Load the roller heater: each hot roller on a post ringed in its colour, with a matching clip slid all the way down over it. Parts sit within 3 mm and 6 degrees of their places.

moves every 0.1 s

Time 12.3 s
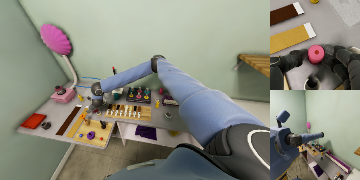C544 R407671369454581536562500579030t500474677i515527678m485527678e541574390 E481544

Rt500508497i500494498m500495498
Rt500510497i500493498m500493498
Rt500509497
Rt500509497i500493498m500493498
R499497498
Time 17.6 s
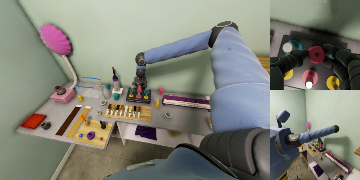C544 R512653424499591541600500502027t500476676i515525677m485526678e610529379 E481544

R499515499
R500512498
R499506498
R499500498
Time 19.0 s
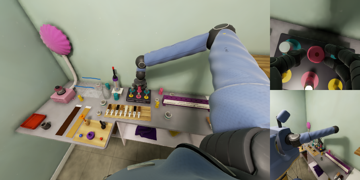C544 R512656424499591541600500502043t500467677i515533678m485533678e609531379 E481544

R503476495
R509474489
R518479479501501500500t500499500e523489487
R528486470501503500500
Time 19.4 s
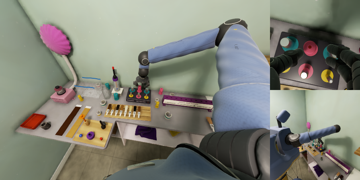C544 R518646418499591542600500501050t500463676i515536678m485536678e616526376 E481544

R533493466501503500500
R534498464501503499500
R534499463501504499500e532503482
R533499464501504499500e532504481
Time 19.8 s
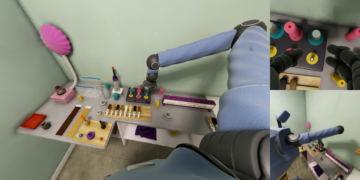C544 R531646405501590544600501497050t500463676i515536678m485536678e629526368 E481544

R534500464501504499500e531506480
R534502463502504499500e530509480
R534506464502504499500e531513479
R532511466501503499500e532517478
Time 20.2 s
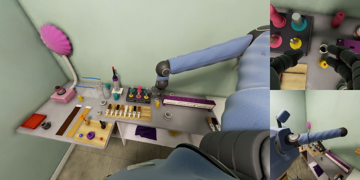C544 R546647390504589546600500491050t500463676i515536678m485536678e641530360 E481544

R525518473e525518482
R518524480500502499500
R508522489
R501516495
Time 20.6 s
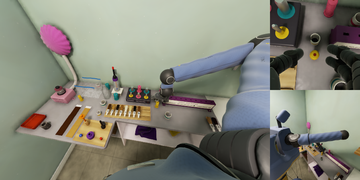C544 R554657382505588547599500489050t500463676i515536678m485536678e646536357 E481544

R499508498
hold
hold
hold
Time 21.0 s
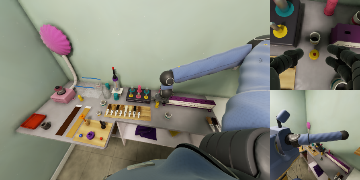C544 R555659382506588546599500489050t500463676i515536678m485536678e646538357 E481544

hold
hold
R498498499
R498498499
hold
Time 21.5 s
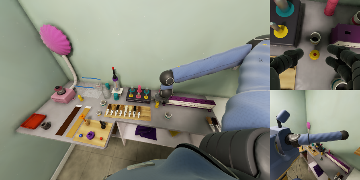C544 R554659382505588546599500489050t500463676i515536678m485536678e646538357 E481544

hold
R499507499t500504500i500496500m500496500
R498515500t500505500i500495500
R498521500m500496500
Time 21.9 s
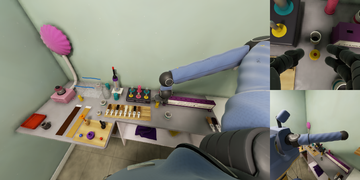C544 R554662383506588546599500489045t500466676i515533678m485534678e645540358 E481544

R499522499t500505500i500495500m500496500
R499518498t500505500i500496500m500496500
R500511498t500505500i500496500m500496500
R499505497t500505500i500496500m500496500
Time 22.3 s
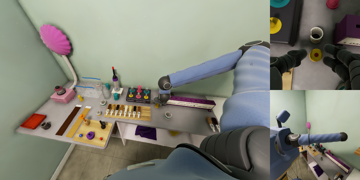C544 R554671383506588546599499489034t500472676i515528678m485529678e645545359 E481544

Rt500505500i500496500m500496500
Rt500504500i500496500m500496500
R499498499t500504500i500496500m500496500
Rt500504500i500496500m500496500
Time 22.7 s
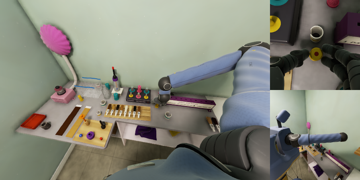C544 R554671383505588546599500489026t500476676i515524678m485525678e645545359 E481544

Rt500504500i500496500m500496500
Rt500504500i500496500m500496500
Rt500501500i500501500m500501500
Rt500503498i500498499m500498499
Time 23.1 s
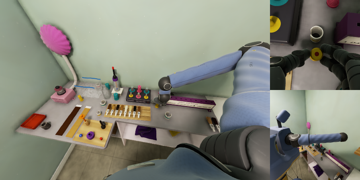C544 R554671383505588546599500489020t500479677i515521678m485522678e645545359 E481544

Rt500507497i500495498m500495498
Rt500509497i500492498m500492498
Rt500508497i500493498
R499496499
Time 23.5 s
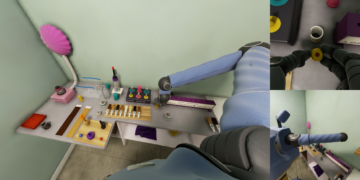C544 R554671383505588546599500489017t500481676i515520678m485522678e645545359 E481544

R499488499t500508497
R497477500500499500500
R491464503500496500500
R485455509499493499500
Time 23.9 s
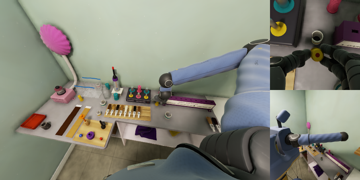C544 R553665383505588546600500490017t500481676i515520678m485521678e647541357 E481544

R476455516498491499500
R468460522497489499500e492478503
R463466526497488499500
R463471527498489499500
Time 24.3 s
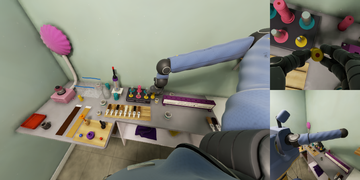C544 R540645393498590543600499507017t500481676i515520678m485521678e642531360 E481544

R466479523499491499500
R471487519499494499500
R481498512500497500500e489499508
R491506505e497503503
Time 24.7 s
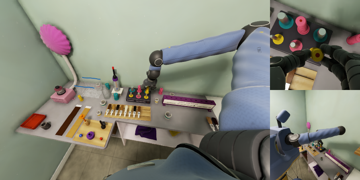C544 R528640401495591541599497517017t500481676i515520678m485521678e634527365 E481544

hold
R500501498
hold
hold
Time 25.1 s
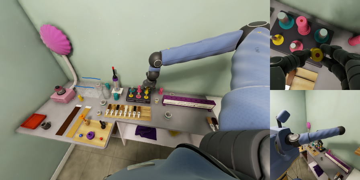C544 R528642402495591542598498517017t500481676i515520678m485521678e633527366 E481544

R499502499499500499500
R499505499497500498500
R499506499497500498500
R499506499497500498500
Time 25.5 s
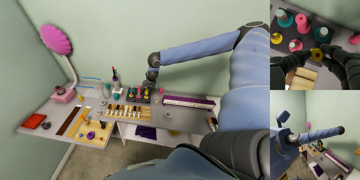C544 R528644402497592539598496517017t500481676i515520678m485521678e631528367 E481544

R499508498
R499509499
R500511499
R500514498
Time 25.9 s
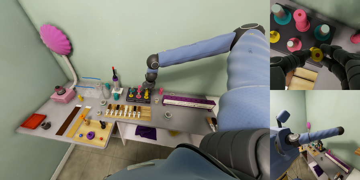C544 R528649402498593537598496517017t500481676i515520678m485521678e630530368 E481544

R499517498
R499518499
R499515498e501509501
R500510498e501505500
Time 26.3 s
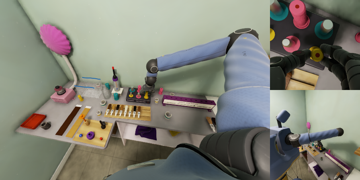C544 R528656402498593537598496517017t500481676i515520678m485521678e629534370 E481544

hold
R499500498
hold
hold
Rt500505498i500495498m500494498
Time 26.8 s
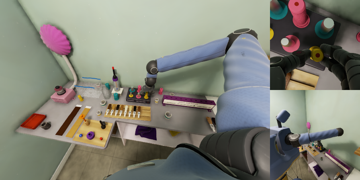C544 R528658402498593537598496517017t500481676i515520678m485521678e628534370 E481544

Rt500502499i500498499m500498499
R499498499t500499500i500501500m500501500
Rt500498500i500502500m500502500
Rt500497500i500504500m500503500
R499496498t500496500i500504500m500505500
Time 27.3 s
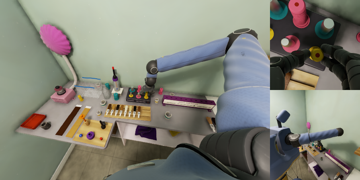C544 R528658402497593537598496517021t500479676i515522678m485523678e628534370 E481544

R499488498t500487500i500513500m500513500
R498479498t500482500i500516500m500516500
R493470496501498500500t500484500i500514500m500512500
R485466493501496500500
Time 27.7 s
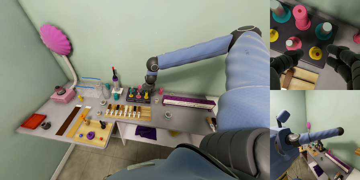C544 R527650401497593538598496519053t500462676i515537678m485538678e629531369 E481544

R470473487501493500500e484485507
R456484483501490500500t500499500e471487515
R450495480501489501500t500500501e465496518
R448500479502487501500t500500501e466501518
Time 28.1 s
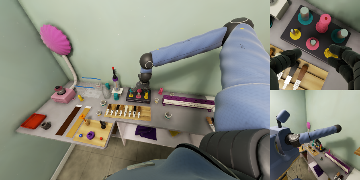C544 R511643395491592539595496531059t500459676i515540678m485540678e617525375 E481544

R449504479502486502500e468506516
R451507479502485502500e469510515
R451508478502484502500e471512514
R450508478502484503500e473513512
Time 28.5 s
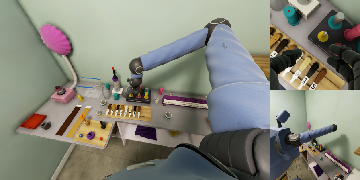C544 R489646386481590538586496551059t500459677i515540678m485540678e600527383 E481544

R450508479502484503500e477514510
R449508480502483503500e476519510
R450507480501483503500e477519509
R450508479501484503500e479518508
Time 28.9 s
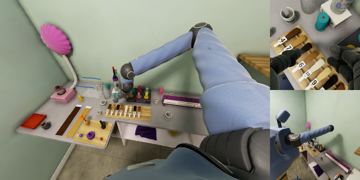C544 R467650378469589534571497570059t500459677i515540678m485540678e585532388 E481544

R450508480501484504500e478520507
R449508480501484504500e476522507
R449508480501485503500e475521506
R450509480501486503500e473520505
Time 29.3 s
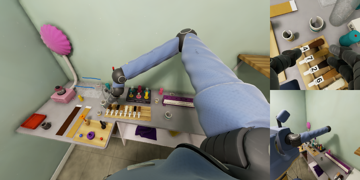C544 R445654369459587527553498585059t500459677i515540678m485540678e571539391 E481544

R450509480500487503500e472519504
R451509480500488503500
R457513483500490503500
R465517486500493502500
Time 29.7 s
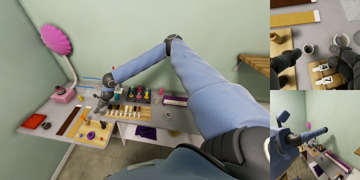C544 R425659361452585520537500593059t500459677i515540678m485540678e556546393 E481544

R480517492
R493515497
R499509499
R500503499
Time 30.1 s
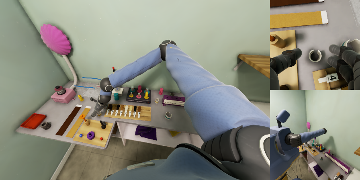C544 R420666358451585518535500594059t500459677i515540678m485540678e552553392 E481544

hold
hold
hold
hold
R500499499
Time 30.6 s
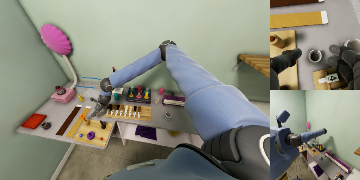C544 R420666359450585518535500594059t500459677i515540678m485540678e552553393 E481544

R501499498
hold
hold
hold
R499506499t500505500i500495500m500495500
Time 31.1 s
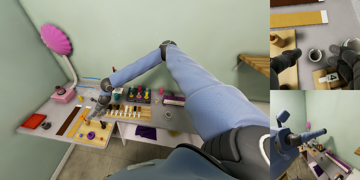C544 R420666358450585518535500594059t500459677i515540678m485540678e552553393 E481544

R499514498
R499519498t500505500e500515499
R499520498t500506500i500495500m500495500e500515499
R499516498t500506500i500495500
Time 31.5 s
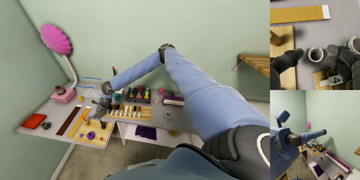C544 R420672358451585518535500594049t500464677i515536678m485535678e551558392 E481544

R500511498t500506500m500496500
R500505498t500506500i500496500m500496500
R500501499t500506500i500496500m500496500
Rt500506500i500496500m500496500
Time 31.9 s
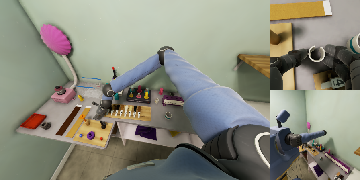C544 R420677358450585518535500594035t500472677i515530678m485530678e551561392 E481544

Rt500506500i500496500m500496500
Rt500506500i500496500m500496500
Rt500501499i500501500m500501500
Rt500504498i500498499m500498499
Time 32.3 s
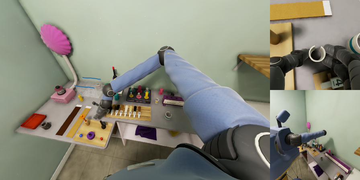C544 R420677358450585518535500594029t500476677i515528678m485528678e551561392 E481544

Rt500508497i500494498m500495498
Rt500510497i500492498m500492498
hold
Ri500492498m500492498
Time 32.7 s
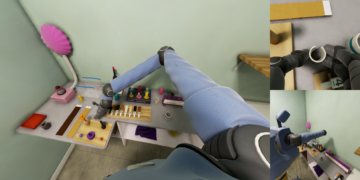C544 R420677358450585518535500594027t500478676i515527678m485527678e551561392 E481544

hold
R499497499
R500490499
R502481500
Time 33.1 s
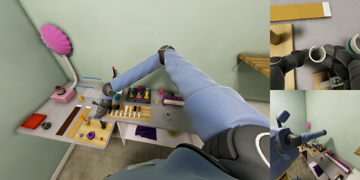C544 R420674358450585518535500594027t500478676i515527678m485527678e552560392 E481544

R513475504501502500500
R526473509500505500500
R538476513500508500500
R544481515500510499500e539482498
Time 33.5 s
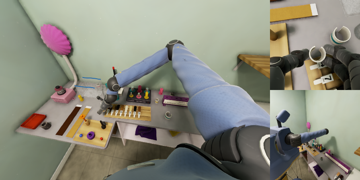C544 R431665362451585522541500591027t500478676i515527678m485527678e563552392 E481544

R546484517500511499500e540481496
R546485517500512499500
R546486517500513499500
R547485517500513499500
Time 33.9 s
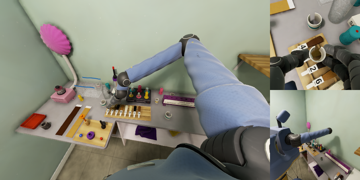C544 R453657371457585531559500581027t500478676i515527678m485527678e580544390 E481544

R546486516500514499500e537484491
R546486516500514498500e534482490
R546485517500515498500e534484489
R547485517500515499500e537486487
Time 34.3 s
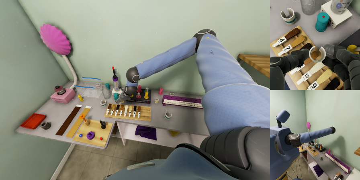C544 R474652380465585539574500567027t500478676i515527678m485527678e595538386 E481544

R546485517500515499500e536486486
R546486517500514498500e536488485
R546486517500514498500e538489483
R547484518500514499500e538490481
